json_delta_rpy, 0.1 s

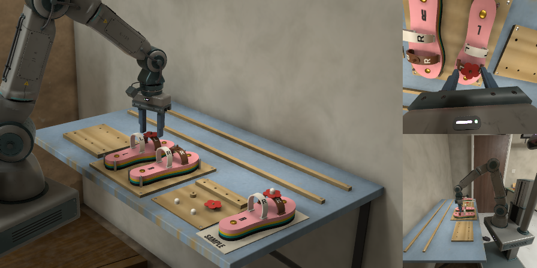R 432 -165 91, 0 1 -100, -10 99 1, 52. Base. Camera -775 -1236 719, 75 55 -37, 60 -80 3

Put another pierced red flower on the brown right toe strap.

{"arm": {"position": {"x": -5.5, "y": -13.2, "z": 4.8}}}
